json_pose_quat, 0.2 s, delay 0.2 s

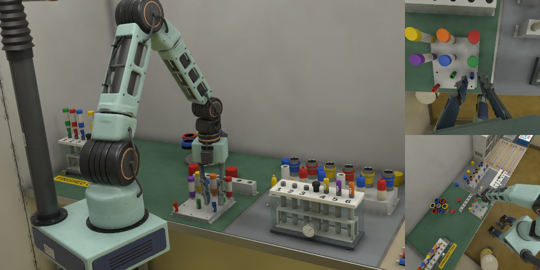R 414 84 924, 0 0 -100, 56 -83 0, 30. Base. Camera -589 -1055 1640, 62 72 -32, 74 -67 -7
{"arm": {"position": [0.414, 0.084, 0.924], "rotation": [0.001, 0.956, 0.294, -0.002], "gripper": 0.030}, "base": [0.000, 0.000, 0.000]}

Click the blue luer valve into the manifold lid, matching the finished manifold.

{"arm": {"position": [0.414, 0.084, 0.915], "rotation": [0.001, 0.955, 0.298, -0.002]}}
